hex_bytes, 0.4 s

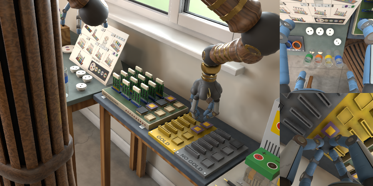R 305 740 1103, 0 100 1, -62 -1 78, 26, tips 0 -22 177, 25 -1 178, 0 23 177, -24 -1 177. L -259 494 1533, 0 100 3, 100 0 -7, 195, tips 0 110 179, 110 0 179, 0 -110 179, -110 0 179. Base. Camera 791, 2 50 86, 100 -5 0

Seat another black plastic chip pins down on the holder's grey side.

8D439184A800800800F128007F280080D80B80180080C809800800800800800800800800800000800800800800800800800800800800800800800800800
